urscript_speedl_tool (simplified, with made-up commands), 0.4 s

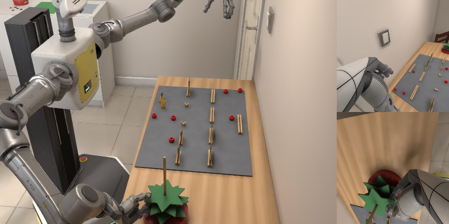R -66 799 741, 72 8 69, -6 100 -6, 4, tips 16 37 133, 17 66 135, 7 47 75, -11 45 65. L 214 543 1654, -28 91 -32, -74 0 67, 104, tips 9 10 133, 25 -112 135, 6 -113 135, -11 -113 131. Base. Camera 893, 0 55 83, 100 1 0

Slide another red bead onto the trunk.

right: speedl(in_tool([-0.002, -0.002, 0.005, 0.00, 0.00, 0.00]), a=5)
right: rq_move(245)
right: set_thumb([0.000, 0.000, 0.000])
right: set_index([0.000, -0.002, 0.001])
right: set_middle([0.000, -0.002, 0.005])
right: set_ring([0.000, -0.004, 0.010])
left: speedl(in_tool([0.000, 0.000, 0.000, 0.00, 0.00, 0.00]), a=5)
left: rq_move(0)
left: set_thumb([0.000, 0.000, 0.000])
left: set_index([0.000, 0.000, 0.000])
left: set_middle([0.000, 0.000, 0.000])
left: set_ring([0.000, 0.000, 0.000])
set_base([0.000, 0.000, 0.000])
